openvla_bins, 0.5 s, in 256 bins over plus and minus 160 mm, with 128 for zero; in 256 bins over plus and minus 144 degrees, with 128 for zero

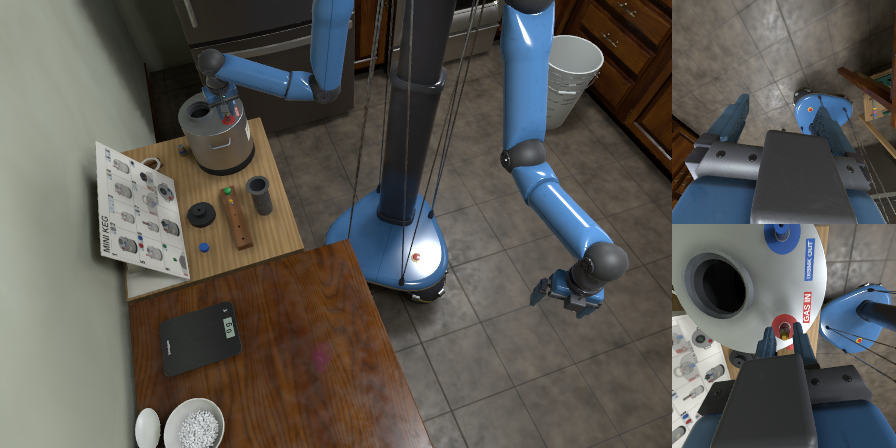R -359 -365 1418, -6 37 93, 89 -40 22, 26. L 517 189 1017, 3 53 85, -95 -25 18, 94. Base. Camera 1250, -3 -53 -85

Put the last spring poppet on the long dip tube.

132 127 99 129 128 131 72 128 128 128 128 128 128 255 128 128 128
